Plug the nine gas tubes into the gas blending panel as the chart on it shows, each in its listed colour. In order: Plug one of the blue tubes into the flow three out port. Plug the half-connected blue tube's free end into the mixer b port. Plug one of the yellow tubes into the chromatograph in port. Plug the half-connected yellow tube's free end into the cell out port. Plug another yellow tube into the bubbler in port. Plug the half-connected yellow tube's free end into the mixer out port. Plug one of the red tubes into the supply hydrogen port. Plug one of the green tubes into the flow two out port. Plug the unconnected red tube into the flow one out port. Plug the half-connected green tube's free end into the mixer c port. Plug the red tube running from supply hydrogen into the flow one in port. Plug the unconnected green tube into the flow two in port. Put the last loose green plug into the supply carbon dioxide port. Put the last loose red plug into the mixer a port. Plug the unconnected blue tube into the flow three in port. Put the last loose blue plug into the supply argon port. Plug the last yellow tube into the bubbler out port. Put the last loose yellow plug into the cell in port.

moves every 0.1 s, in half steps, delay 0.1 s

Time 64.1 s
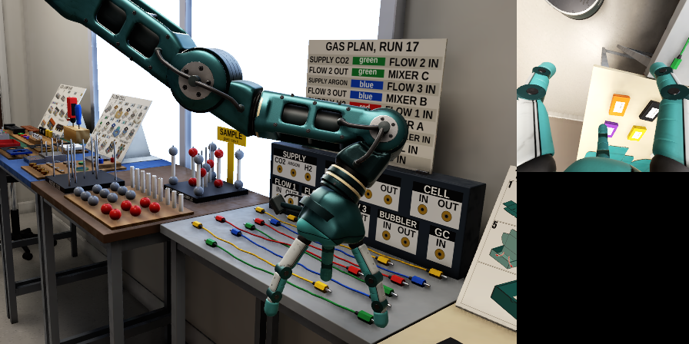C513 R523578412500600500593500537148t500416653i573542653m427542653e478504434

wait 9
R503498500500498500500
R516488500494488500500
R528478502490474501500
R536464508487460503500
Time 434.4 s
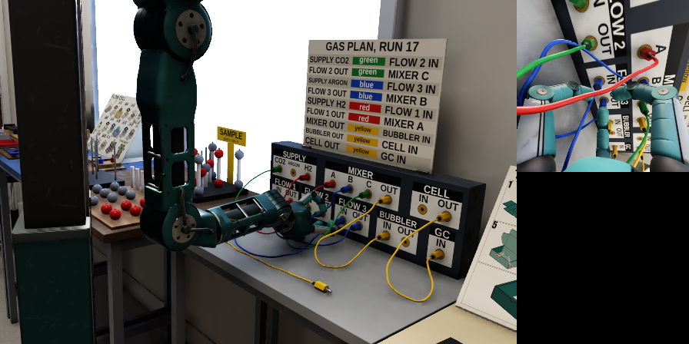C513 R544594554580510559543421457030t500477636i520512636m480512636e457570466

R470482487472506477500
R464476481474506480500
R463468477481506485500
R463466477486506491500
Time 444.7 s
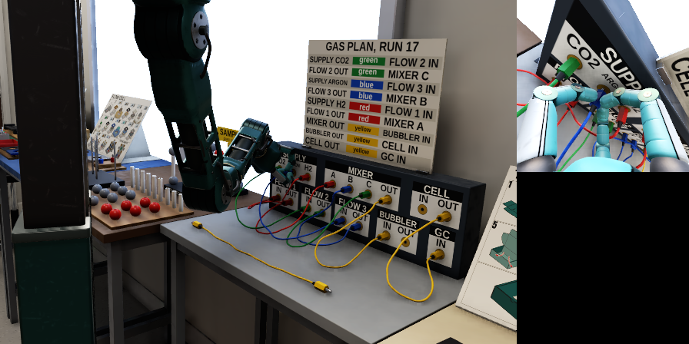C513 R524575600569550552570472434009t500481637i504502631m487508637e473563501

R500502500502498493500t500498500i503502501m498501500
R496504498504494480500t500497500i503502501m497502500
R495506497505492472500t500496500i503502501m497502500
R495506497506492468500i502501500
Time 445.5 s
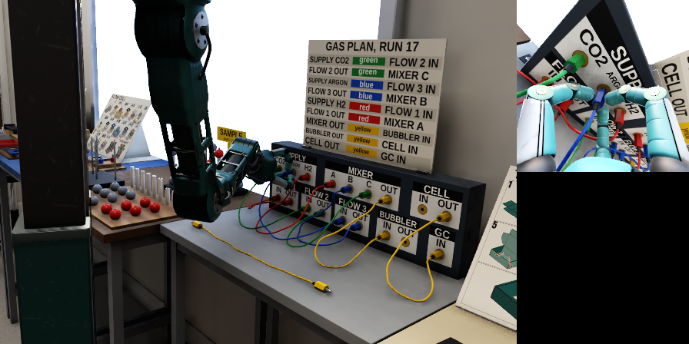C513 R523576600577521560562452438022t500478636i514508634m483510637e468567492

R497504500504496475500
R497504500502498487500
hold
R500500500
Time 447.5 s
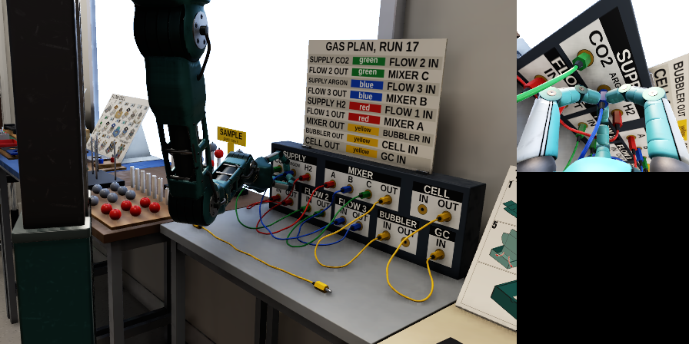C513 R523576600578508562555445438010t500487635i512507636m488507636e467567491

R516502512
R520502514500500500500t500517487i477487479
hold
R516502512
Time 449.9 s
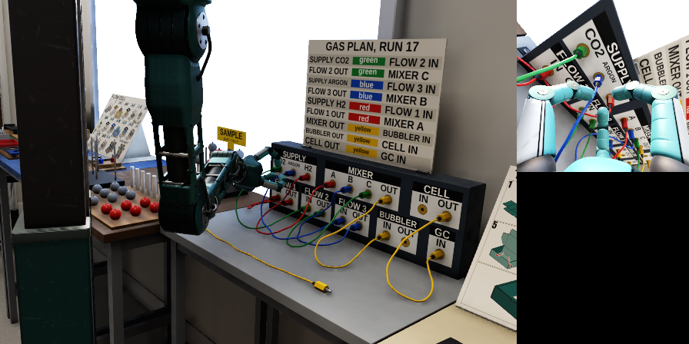C513 R514572590581509558553447434030t500477637i520512637m480512636e463569482

R477482443504520510500
R482482428505530514500
R489486419507542520500
R498492413508550525500
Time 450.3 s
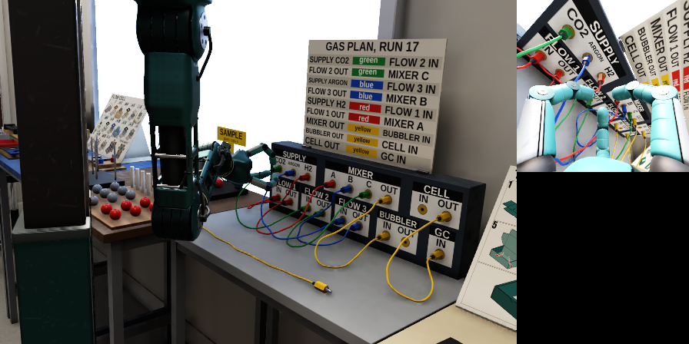C513 R511569575590517540543455422030t500477637i520512637m480512636e460570475

R507498414508554527500
R511502413508556527500
R515504412508558527500
R520508408507558529500
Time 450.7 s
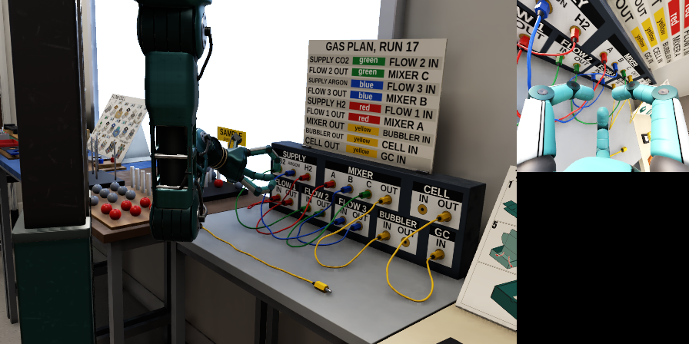C513 R513570555594535504517467407030t500477637i520512637m480512636e460570475

R524514404507556529500
R530520401508556527500
R533524399508558527500
R536526399507556529500
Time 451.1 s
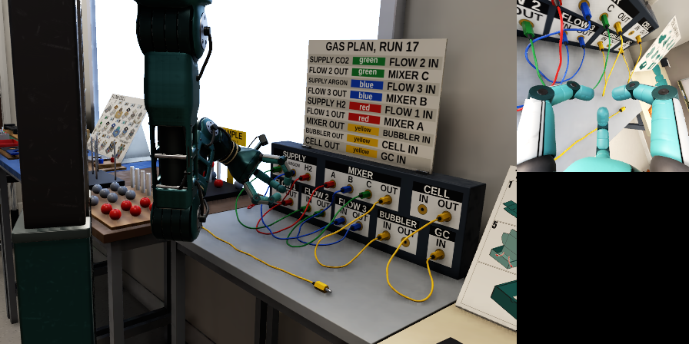C513 R518574532579554471483473405030t500477637i520512637m480512636e461570475

R537530400507556529500
R534536400507552526500
R533540401507546523500
R529546403504540520500
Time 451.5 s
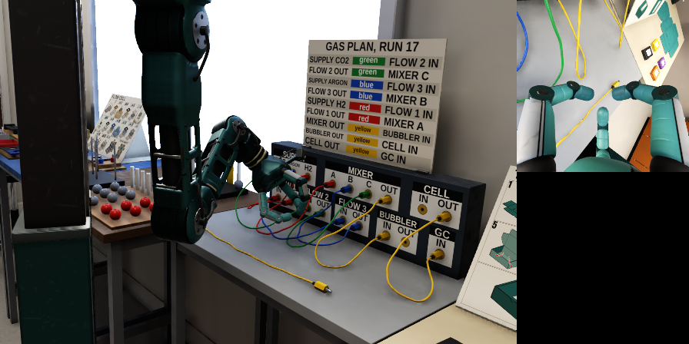C513 R524582510551570449454472416030t500477637i520512637m480512636e462570473

R525552408505536517500
R520550420505528514500
R515540439502522511500
R509526462501514507500
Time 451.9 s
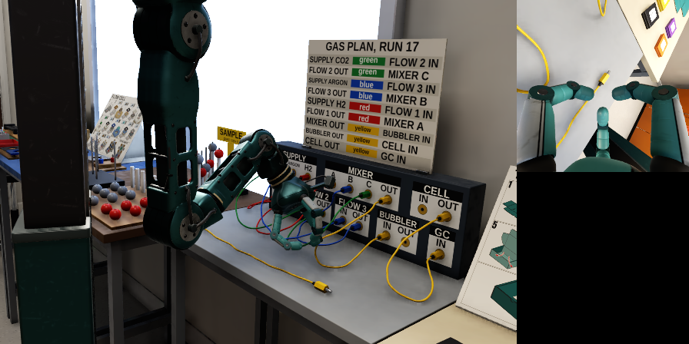C513 R528593492530576442440468427030t500477637i520512637m480512636e460570468

R505510485
R500502497
R500500500
hold
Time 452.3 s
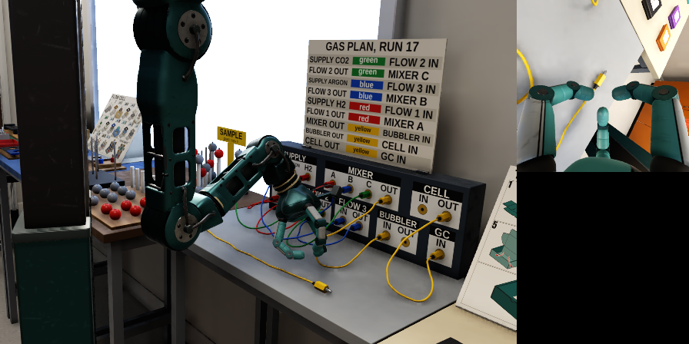C513 R528594490527577442438468428030t500477637i520512637m480512636e459570468

R503506495
R507516483
R512526474
R515536468
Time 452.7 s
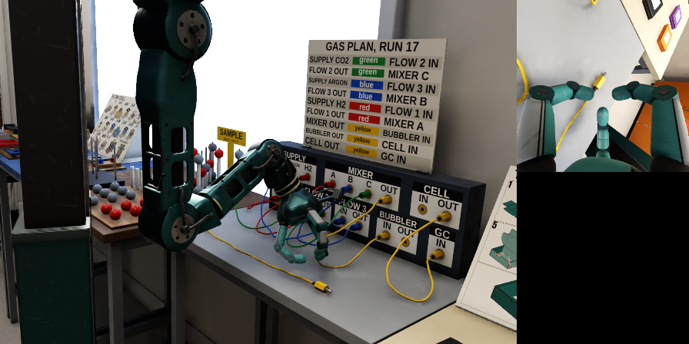C513 R530598487527577442438468428030t500477637i520512637m480512636e457570466

R513538470
R510536475
R507530483
R505524488
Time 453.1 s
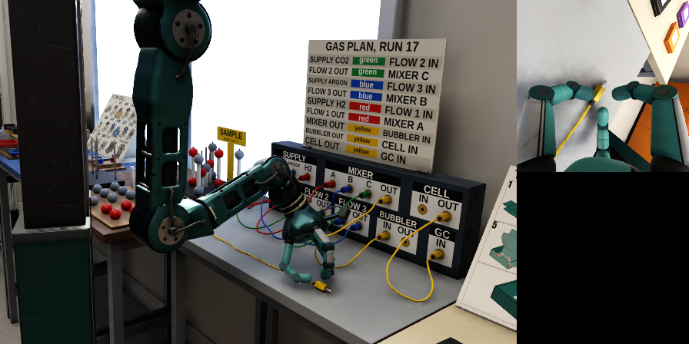C513 R532605481527577442438468428030t500477637i520512637m480512636e454570464

R503514492
hold
R500502500
hold
Rt500504500i496497500m504498500
hold
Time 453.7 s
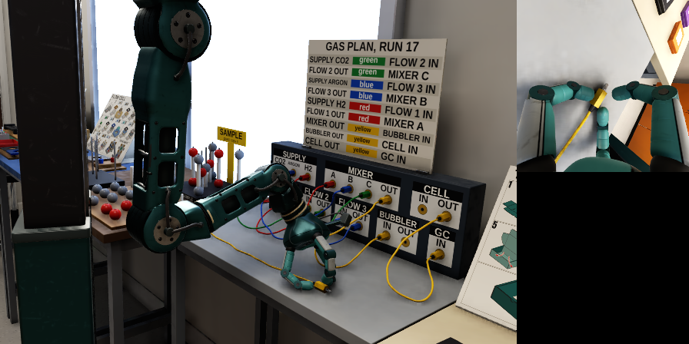C513 R533607480528577442438468428030t500477636i520512637m480512636e453570464

Rt500504500i495497500m504498500
Rt500504500i495497500m504498500
Ri495497500m504498500
Rt500504500i495497500m504498500
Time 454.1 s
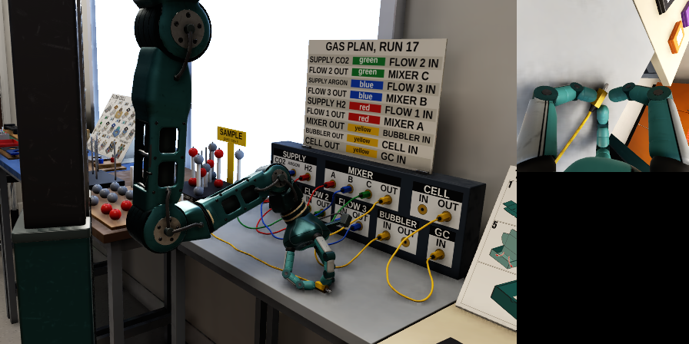C513 R533607480527577442438468428019t500482636i515508637m484509636e453570464

Rt500498500i495497500m502499500
Rt500501498i498499498m503498498
Rt500504496i496498495m506497495
Rt500507496i494497494m508495494
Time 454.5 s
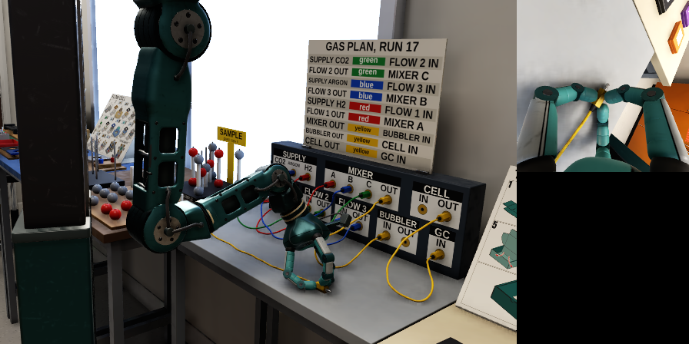C513 R533607480527577442438468428014t500482636i510506636m486508636e453570464

R500496500t500506497i496498497m506496496
R500488500t500503499i501500501m504498498
R500480500t500504498m505497497
R500474500t500504497m506497496
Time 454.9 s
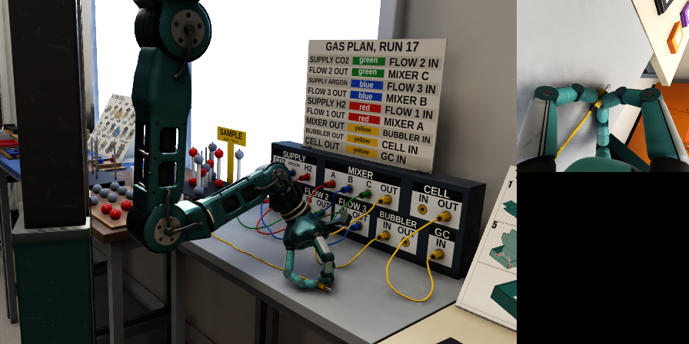C513 R533605480528577442438468428011t500483636i507504632m486508636e453570464

R500478500t500503498m504498497
Ri501501501m503498498
R500498500
Rt500502499
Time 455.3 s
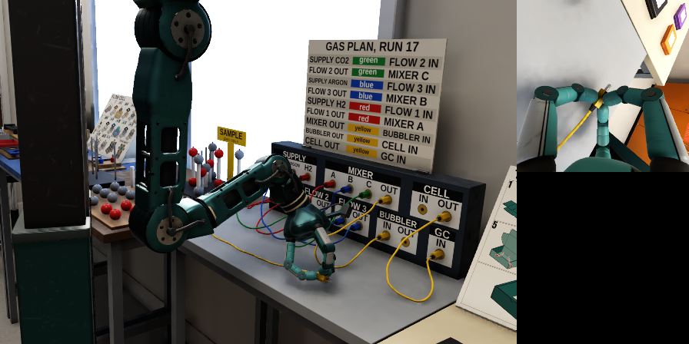C513 R533602480528577442438468428012t500483636i508505634m486508636e454570465

hold
R506488500500494500500
R518466500501484499500
R530450503501470499500
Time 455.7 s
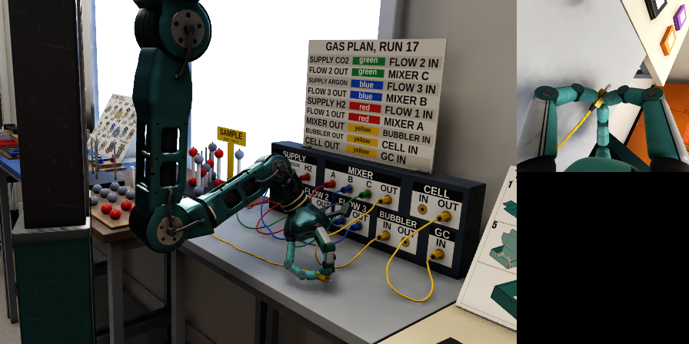C513 R534600481530577443441468426013t500483636i509505634m486508636e454570465

R539442508503456497500
R545444511503446495500
R544452514503440495500t500503498i499500499m504498497
R544460520504438496500
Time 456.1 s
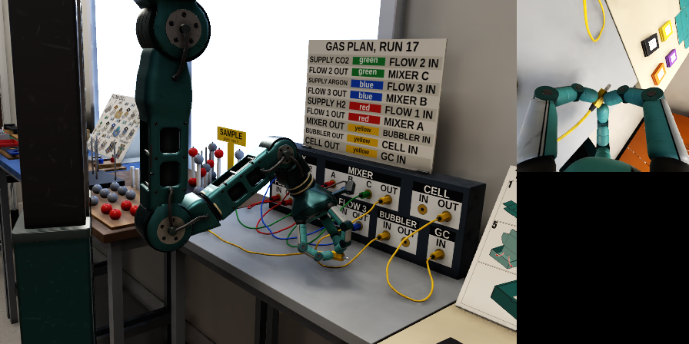C513 R543588483549577459469471410013t500483636i509505634m486508636e457570467

R545466527504438496500
R546476534503438495500t500504497i499499499m505497496
R546486542503438495500t500505497i498499499m506497496
R543494545503438497500t500506496i497499498m507496495
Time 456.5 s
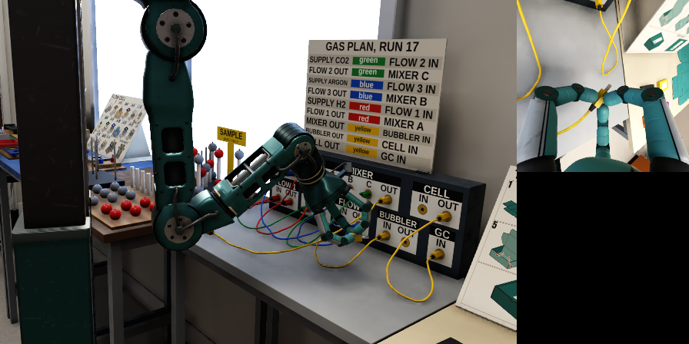C513 R553582490565575488512474404012t500483636i508505633m486508636e465570470

R540502548503440497500m508496495
R541508549504440496500i498499499
R544514549504438496500
R547524550504446496500i500500501m508495494
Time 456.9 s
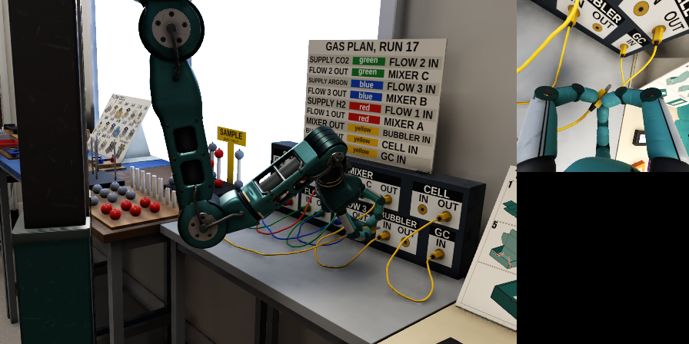C513 R562583501565573520553476419010t500483636i506504632m486508636e479568470

R550534547503462497500
R547538541501474499500
R540538534501482499500
R535536530500488500500
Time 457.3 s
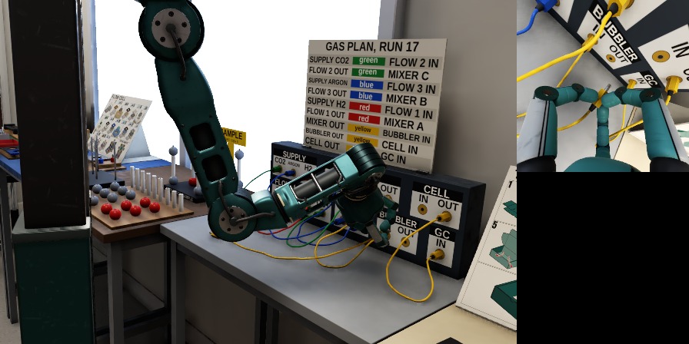C513 R572590512558572539572476435010t500483636i506504632m486508636e490565472

R532534530500494500500
R529530530
R527528527500498500500
R520520520t500507495i501501502m508494494
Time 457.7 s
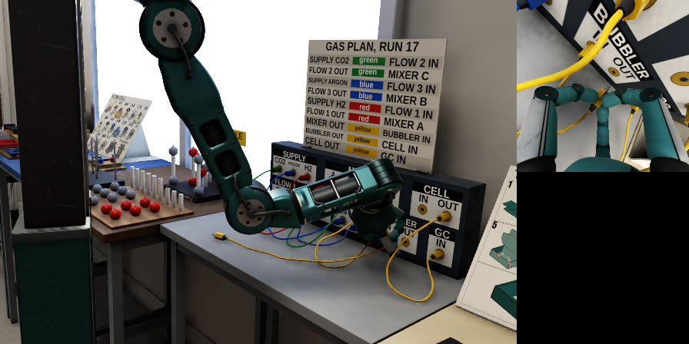C513 R579597518556572541575476439010t500483636i506504632m486508636e496562474

R508508509
Rt500506496i502502503m507495495
R499500499t500505496i503502503m505496495
Rm505495495
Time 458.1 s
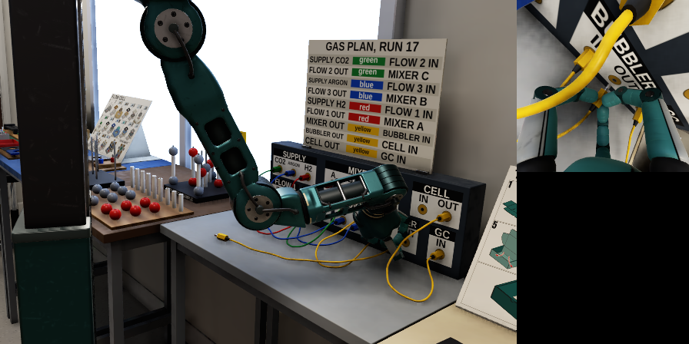C513 R581599520556572542576476439011t500483636i507504633m486508636e497562475

Ri501501501m506495495
Rm506495496
R505500503501504499500
R511498506501508499500
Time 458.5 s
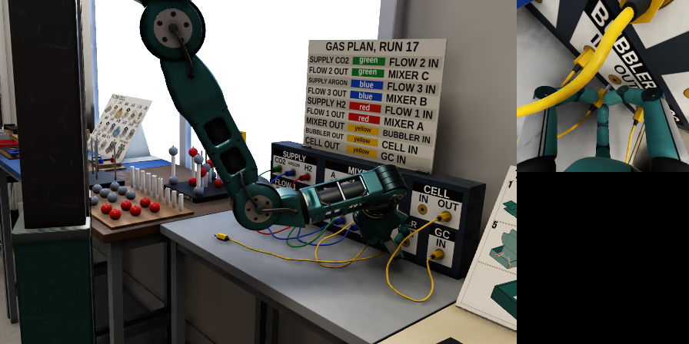C513 R581599520556571541575476439012t500483636i509505634m486508636e497562475

R511500506501506499500
R509500508
R509500508
R508498506t500505497i497498498
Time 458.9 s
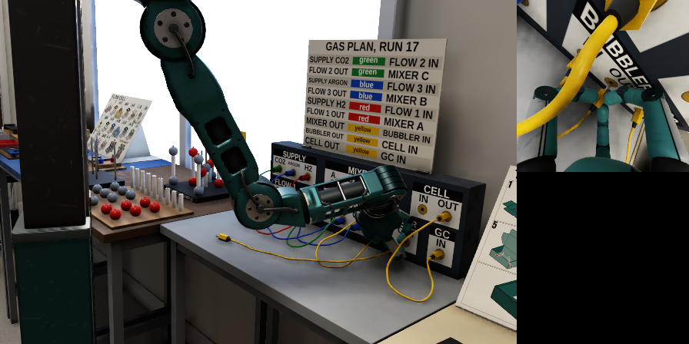C513 R584599522558571540573476436012t500483636i509505634m486508636e499561476

R505496503506498492500
R504494502514494480500
R503494500520492474500t500506497m508496495
R504492502520492474500t500507497i497499499m508495495
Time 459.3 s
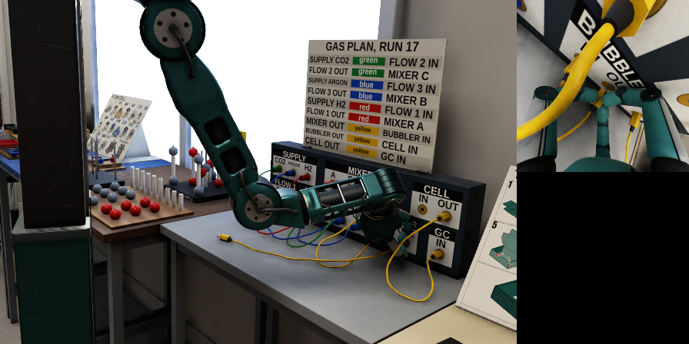C513 R584598522563562546573474437011t500483636i506504633m486508636e495563474

R505494503514494482500t500508496i497498498m509495494
R507496505m510494494
R510496505
R510496505
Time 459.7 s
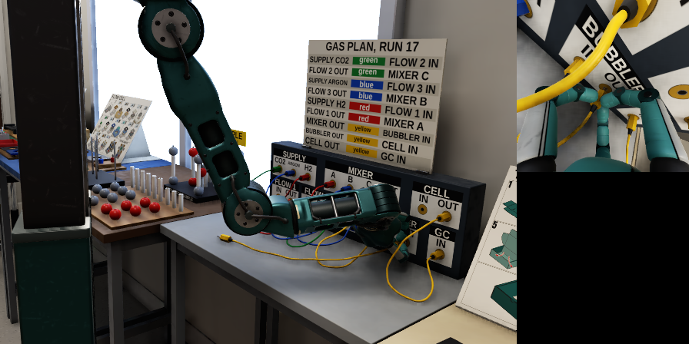C513 R585597523567552553572472437009t500483637i505503632m486508636e494563473

R508498503
hold
hold
R504498502i499499500
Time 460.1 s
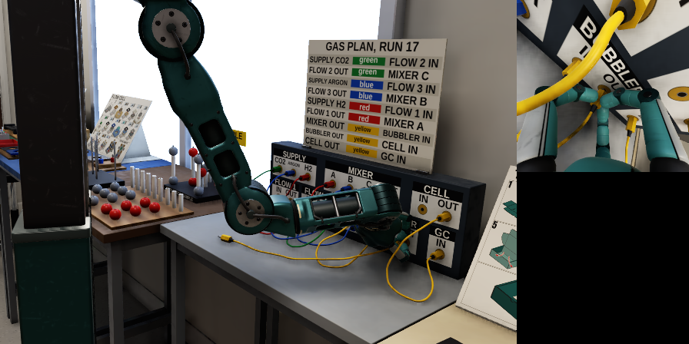C513 R585597523567552553572472437009t500483637i504502631m486508637e494563473

R503498500t500504497i504502502m505497496
Rt500499499i510506504m499500499
R503500500502500496500t500497500i513508505m496502500
R501502499508498485500t500496500
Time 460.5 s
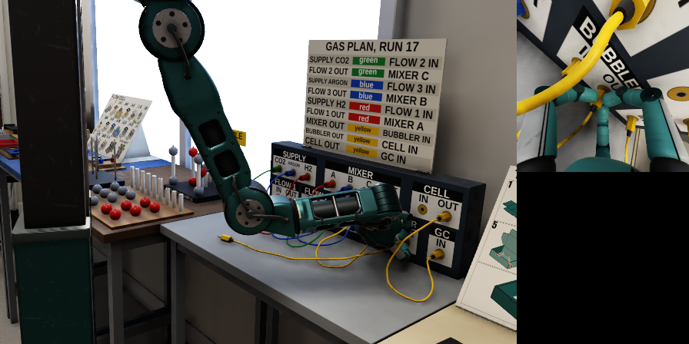C513 R586597523568551553572471437016t500482636i512507635m485509636e494563473

R496506498514498474500
R495508497518498468500i504502501
R493510498518496468500i501501500
R493512498518496466500
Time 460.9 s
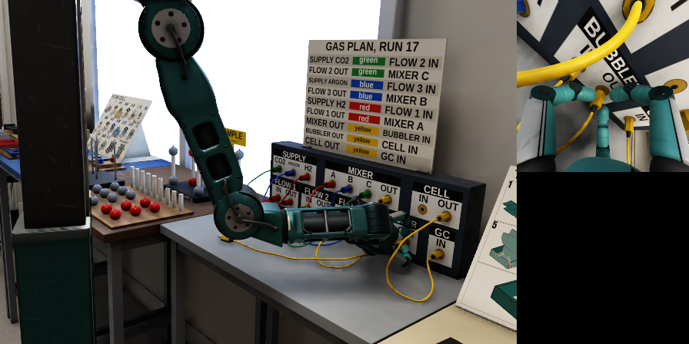C513 R585597523575529560566464434025t500479636i518510636m482510637e489565471

R495512497516498467500
R496508498508500479500
hold
hold
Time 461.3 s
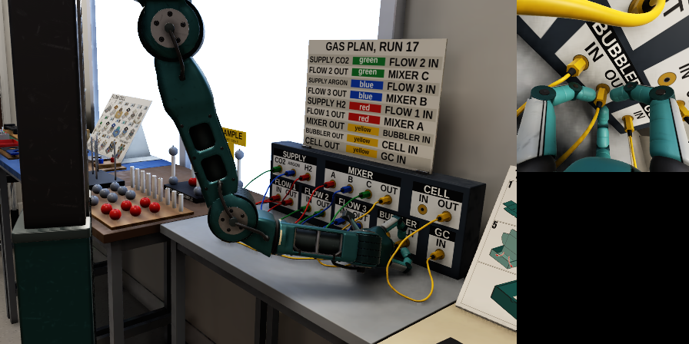C513 R585598522578513562561459432025t500479636i518510636m482510637e487566471

Rt500502500i498499500m503498499
Rt500505500i496498500m505497500
hold
Rt500504500i496498500m504498500
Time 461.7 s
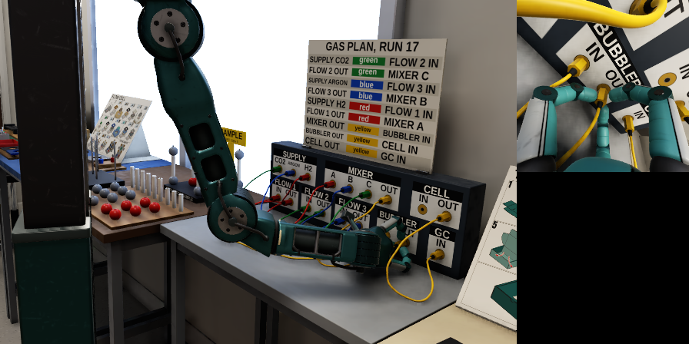C513 R584598522578513562561459432017t500483636i515509636m486508637e487566471

Rt500499500i496498500m505497500
Ri496498500m500500499
Ri496498500
Ri496498500
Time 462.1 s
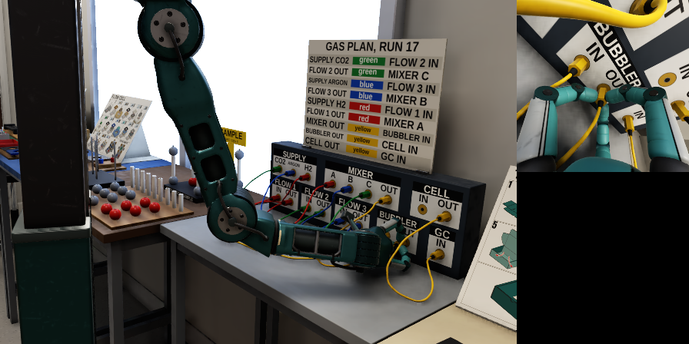C513 R584598522578513562561459432014t500482636i511506637m487507636e487566471

Rt500504498i496498497m505497497
Rt500510494i489494491m513492491
Rt500512492i486492487m517490488
R503502503t500513491i484491485m518490486
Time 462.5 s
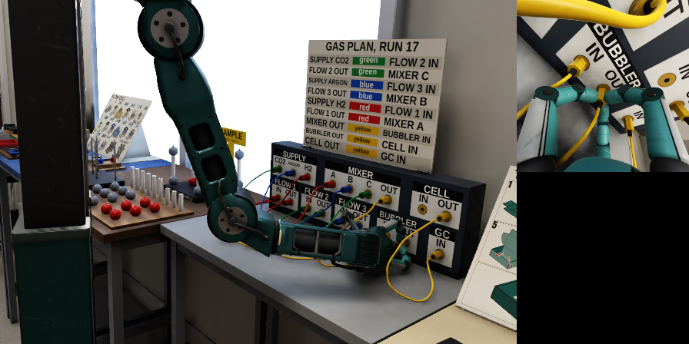C513 R584598523578513562561459432011t500484636i510506636m489507635e487566471

R504502504t500514491i483490484m518489485
R505502506501500499500t500515490i481489482m520488483
R508502509t500517488i479488479m522487480
R512504511t500518487i478487478m523487479
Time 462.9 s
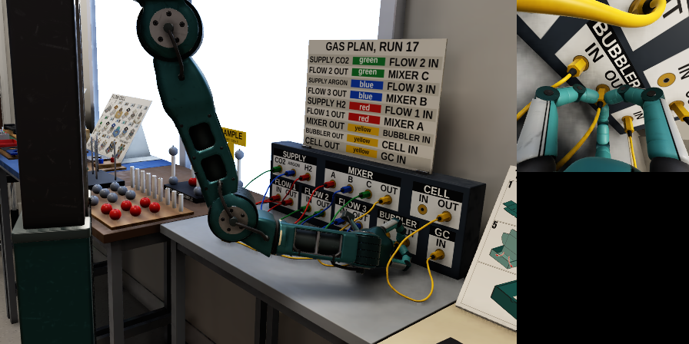C513 R585598523578511562560459432010t500485635i510506636m489507635e488566471

R515504514500500500500
R516502515
R519502515501500499500
R519504515
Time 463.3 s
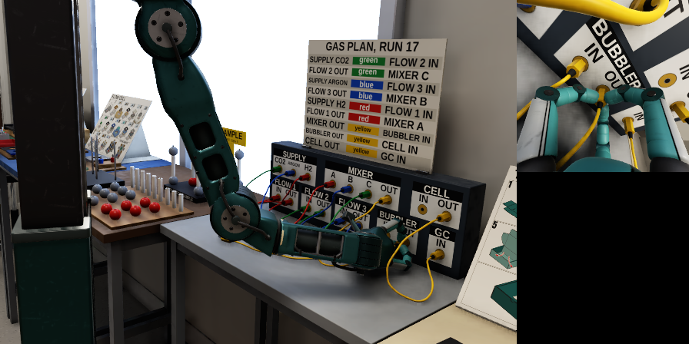C513 R586598523578510562560459431010t500485635i510506636m489507635e489565471

R515504514t500517488i478487479
R507502507t500512492i484491486m517490487
R504502504t500501498i498499496m503498496
R501502504t500493501i509505500m492504501
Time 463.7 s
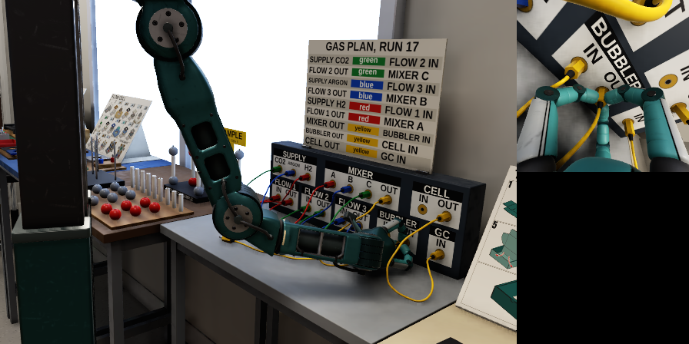C513 R586598524578510562560459431011t500484635i510506635m489507635e489565471

R500502503t500492502i511506501m490506501
R497502500t500492502i512507502m489506502
Rt500494501i505503501m495503501
Rm499501501
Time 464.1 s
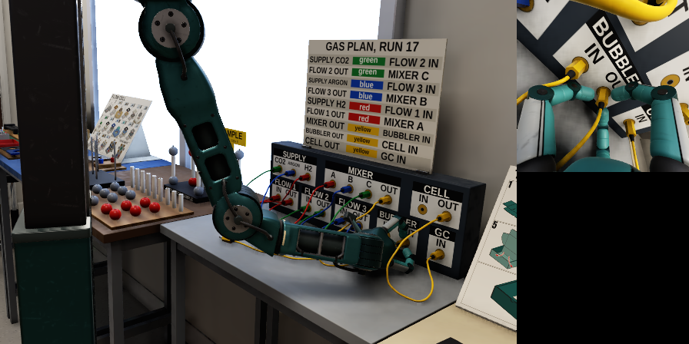C513 R586598524578510562560459432032t500476637i521512636m479512636e489565471

hold
Rm501499500
hold
R497498500t500500501
R486494491t500501500
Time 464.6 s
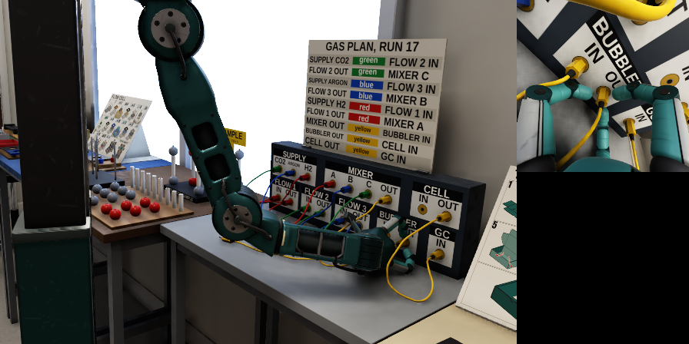C513 R586598524578510562560459431033t500474637i521512636m480512637e488565471

R476490482
R470488478t500502500
R470486478
R471484480
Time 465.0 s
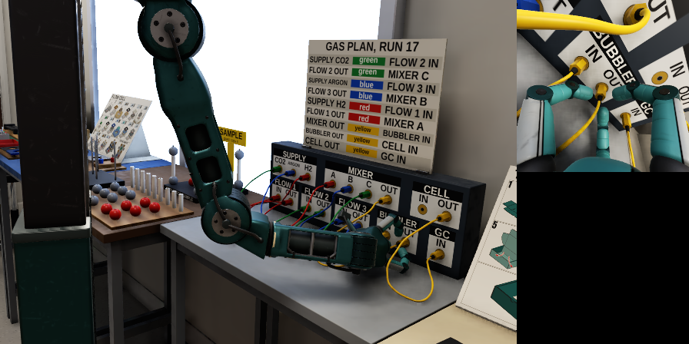C513 R580596520578511562560459431031t500476637i521512636m480512636e481568469

R473482481
R473478481
R469474480499500501500
R456460477498500507500
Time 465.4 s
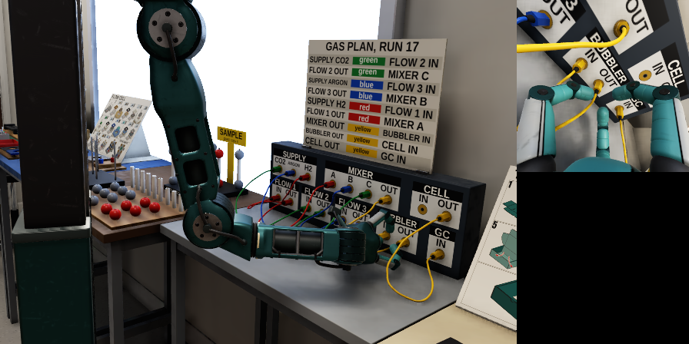C513 R574592516578511562560459432031t500476637i521512636m480512636e474569468

R442446479498498515500
R431440489495496528500
R425444503492494539500
R419462521490492549500
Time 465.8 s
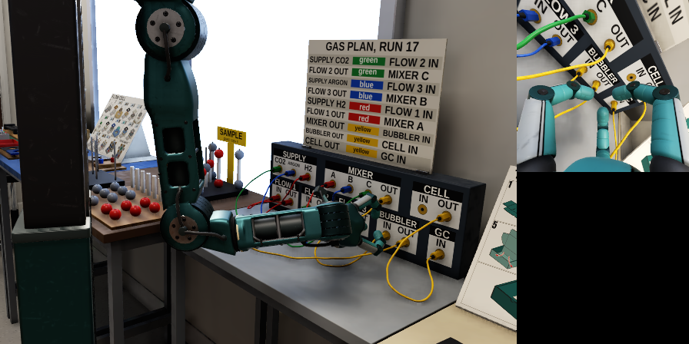C513 R561581512574525563568467434031t500477637i521512636m480512636e465570468

R416484537488490556500
R415504549488490559500
R417514554488490562500
R419518556488490562500
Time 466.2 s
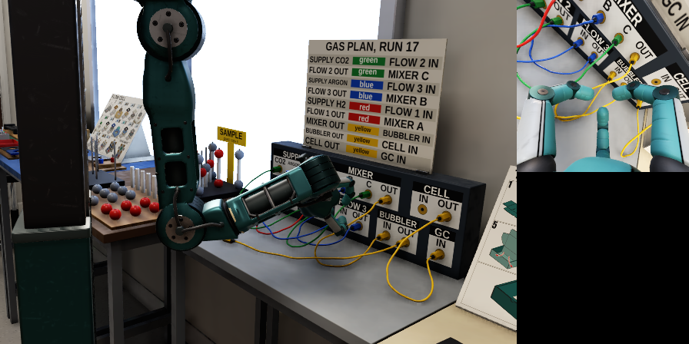C513 R542580521552557563580493440031t500477637i521512636m480512636e466570469

R419520556488490562500
R418522552488490564500
R415524549488490564500
R410526543488488562500
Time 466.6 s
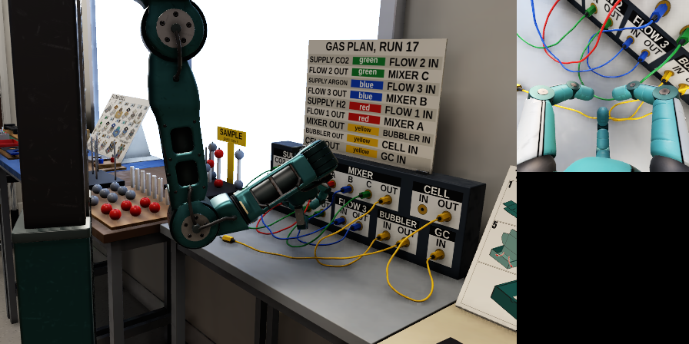C513 R523585532516580558579525444031t500477637i521512636m480512636e470570472

R404528537488490562500
R401530527488490562500
R402530520489490557500
R418524513491494548500
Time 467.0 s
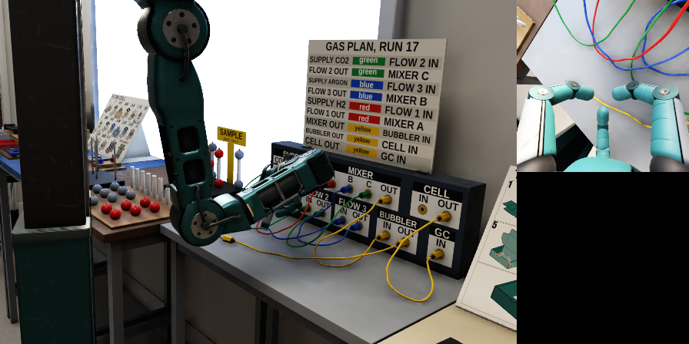C513 R501591539474583550565553446031t500477637i521512636m480512636e469570473

R439518509492496536500
R467510505496498520500
hold
hold
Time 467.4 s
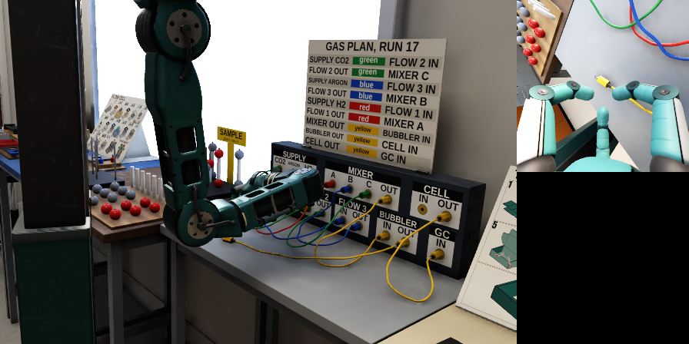C513 R489594541455577545553564445031t500477637i521512636m480512636e467570473

hold
R493512507500498500500
R482524516500496500500
R476534521500494500500
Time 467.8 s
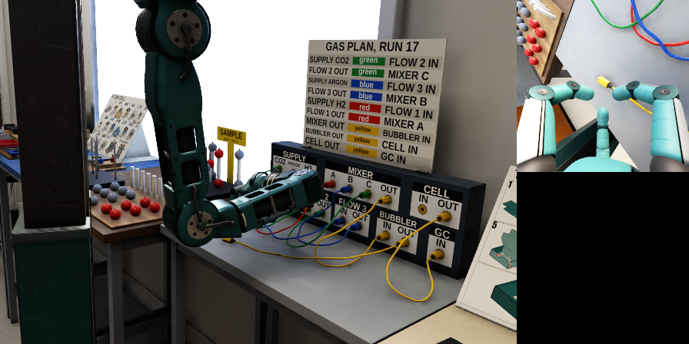C513 R488596542454577545554564445031t500477637i521512636m480512636e467570473

R475538523501494499500
R478538520501494499500
R484534515
R491526511
